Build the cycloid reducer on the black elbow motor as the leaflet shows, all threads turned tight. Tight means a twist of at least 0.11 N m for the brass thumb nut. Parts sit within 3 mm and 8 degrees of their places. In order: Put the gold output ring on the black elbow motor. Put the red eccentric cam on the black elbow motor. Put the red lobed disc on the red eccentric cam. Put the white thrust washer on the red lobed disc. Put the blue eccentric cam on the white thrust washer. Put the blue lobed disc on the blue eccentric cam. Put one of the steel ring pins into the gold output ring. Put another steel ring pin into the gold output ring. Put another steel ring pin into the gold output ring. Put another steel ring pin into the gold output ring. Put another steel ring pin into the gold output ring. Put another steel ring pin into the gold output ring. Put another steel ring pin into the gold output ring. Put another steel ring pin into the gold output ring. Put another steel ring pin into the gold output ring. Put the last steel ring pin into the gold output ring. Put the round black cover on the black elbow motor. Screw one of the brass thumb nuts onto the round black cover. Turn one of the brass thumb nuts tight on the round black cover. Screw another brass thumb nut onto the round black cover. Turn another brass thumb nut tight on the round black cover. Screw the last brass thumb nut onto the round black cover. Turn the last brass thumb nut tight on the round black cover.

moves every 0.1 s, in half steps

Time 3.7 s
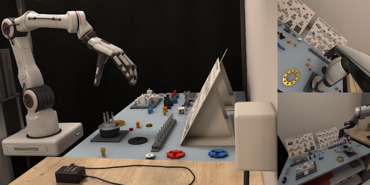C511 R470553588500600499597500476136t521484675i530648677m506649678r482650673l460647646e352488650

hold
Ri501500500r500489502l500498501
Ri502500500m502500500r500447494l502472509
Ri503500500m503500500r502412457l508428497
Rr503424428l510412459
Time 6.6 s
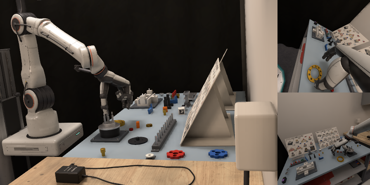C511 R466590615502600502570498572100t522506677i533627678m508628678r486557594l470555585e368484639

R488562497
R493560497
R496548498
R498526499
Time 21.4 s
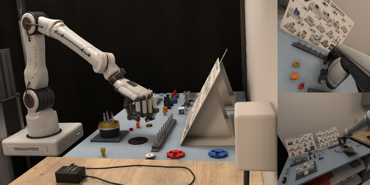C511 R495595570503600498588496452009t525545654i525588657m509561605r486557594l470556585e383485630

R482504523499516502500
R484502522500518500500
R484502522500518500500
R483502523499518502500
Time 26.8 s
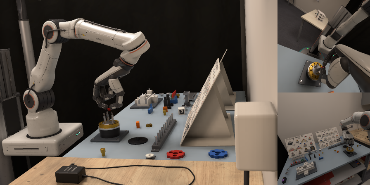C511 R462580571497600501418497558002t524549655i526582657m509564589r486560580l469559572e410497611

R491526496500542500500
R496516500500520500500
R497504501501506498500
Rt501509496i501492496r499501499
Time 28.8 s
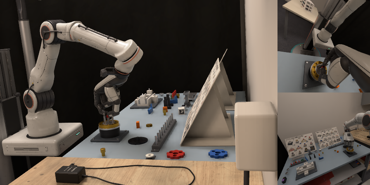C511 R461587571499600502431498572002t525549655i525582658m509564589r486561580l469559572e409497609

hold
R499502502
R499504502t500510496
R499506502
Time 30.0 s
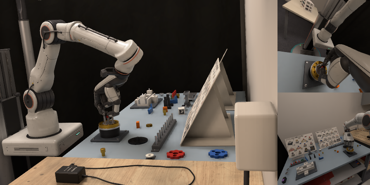C511 R461587571499600502431498572002t525549655i526582658m509564589r486561580l469559572e409497609

R501504503
R501506503
hold
hold
R499500502
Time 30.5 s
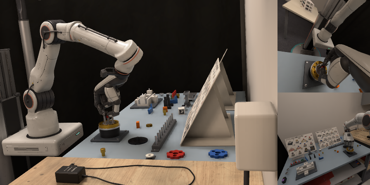C511 R461587571499600502431498572002t525549654i526582658m509564589r486561580l469559572e409497609

R499496502
R499494502
R499492502
R499490502
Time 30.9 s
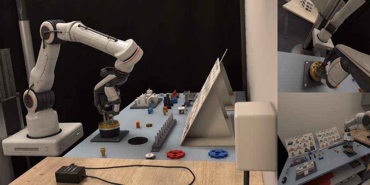C511 R461586571499600502430498572002t525549655i526582658m509564589r486561580l469559572e409497609

R499490502t500508497i502491495
R499492502t499505498i501494496r499501499
Rt499506497i501493496
Rt499508497i501493496
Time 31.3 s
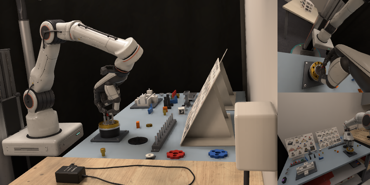C511 R461585571499600502430497572002t525548655i526581657m509564589r485561579l469559572e409497609

Rt500509496i502492496
R497496501500498500500t500511495i502491495
R499478502500492500500
R501460503500480500500
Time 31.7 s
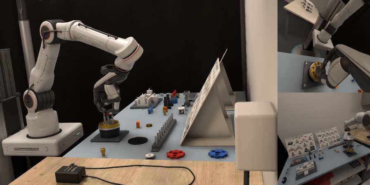C511 R461583571499600503429497570002t524549655i526581657m509564589r485561579l468559572e409497610

R505460504500454500500
R509472508499430502500
R517486516497418501500
R523498523497414501500
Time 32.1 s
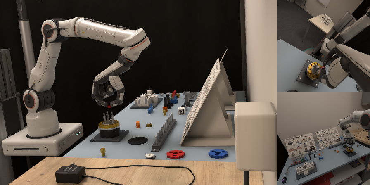C511 R464577572499600502405498531002t524549655i526581657m509564589r485561579l468559572e410495616

R528510527497414503500
R533518529497412501500
R535522530499412502500
R535524530498414499500
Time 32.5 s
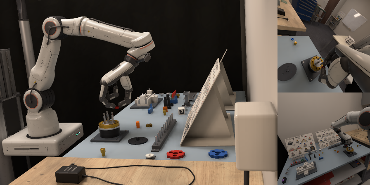C511 R471580578496600500406496466002t524549655i526581657m509564589r485561579l468559572e408492625

R531526529498414499500
R528526527499414497500
R525528524499414497500
R522530520499414497500
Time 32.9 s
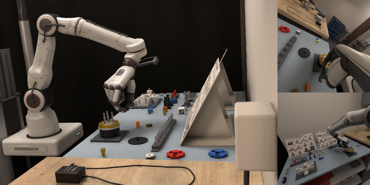C511 R478587584497600497446496416002t524549655i526581657m509564589r485561579l468559572e398488632

R516534518501414498500
R513536514502416496500
R511536511502418496500
R507538509502420496500
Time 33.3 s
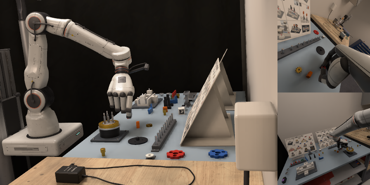C511 R481595587498600497507497400002t524549655i526581657m509564589r485561579l468559572e384485635

R503538508502422496500
R500538504501430494500
R497536501501446494500
R497532501502462496500
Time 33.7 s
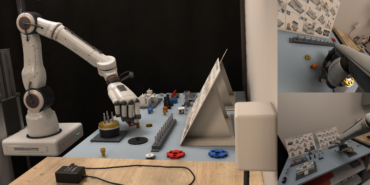C511 R482604588500600497555497417002t524549655i526581657m509564589r485561579l468559572e376484636

R498518499502480496500
hold
hold
Rt501509496i501492496
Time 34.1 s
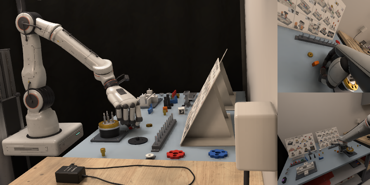C511 R482606588502600498562497422002t524549655i526581657m509564589r485561579l468559572e375484636

Rt501505497i501496498m500501499
R500502500t501506497m500501500
R500506500i501496498m500500501r500500501
R498506499i500495498l501500501
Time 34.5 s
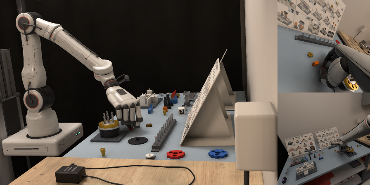C511 R482607588502600497562497422003t524549655i526582657m509564589r485561579l468559572e376484636

R498506499500500500500t500507497i500494497
Ri501493497l501500500
Rt501508496i502492496m500500499r500500499
Rt501509496i502491496
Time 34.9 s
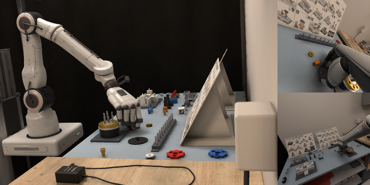C511 R483608588501600497563497422002t524549655i526582657m509564590r485561580l469559572e376484635

Rt501510495i501490495
Rt501509496i501491495
R498502499t501508497i501493496
Rt501506497
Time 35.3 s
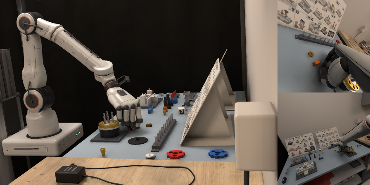C511 R483608588501600497563497422002t524549655i525582657m509564589r486561580l469559572e377484635

R496502498i501494497
Rt501505498i501495498
hold
R497502501m500500501r500500501l501500501
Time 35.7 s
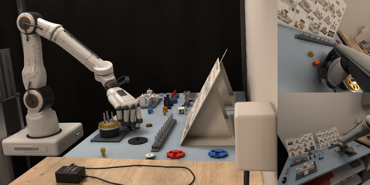C511 R482608588501600497563497422002t524549655i526582658m509564589r486561580l469559572e377484635

Ri501496497m500500502
Rt500503499i500497498
Rt500501500i500499500m500500499r500500499l500500499
Rt500499500i500500501
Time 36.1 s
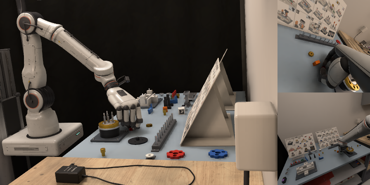C511 R483608588501600497563497422002t524549655i525582657m509564590r486561580l469559573e377484635

Rt500498500i500501500
Rt500497500i500502500
Rt500497500i499503500
Rt500495500i499507500m500499503r500499502l500499502
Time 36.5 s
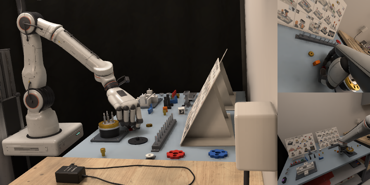C511 R482608588501600497563497422006t524546655i525584658m509564589r486561579l469559572e377484635

Rt500498500i499505499m500499508r500496505l500499505
Rm500497510r500497509l501498506
Rt500501500m500498510r500499506l501497511
Rm500500508r500500503l500499509
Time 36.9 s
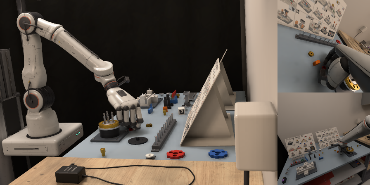C511 R482608588501600497563497422009t524544655i525589657m509561599r486557587l470557579e377484635

R499498497r500500503l500500510
R499494497m500501503l501500508
R498482499m499500502r500500503
R498470499r500500503l501500504
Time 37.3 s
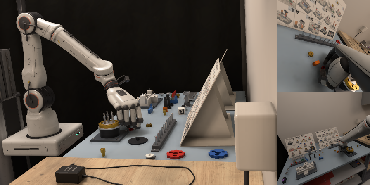C511 R482607588502600497563497422009t524545655i525589657m509562604r486557591l470556590e376484636

R498464499r500500503
R500468500l500501498
R500480500l500500496
Rl500500496
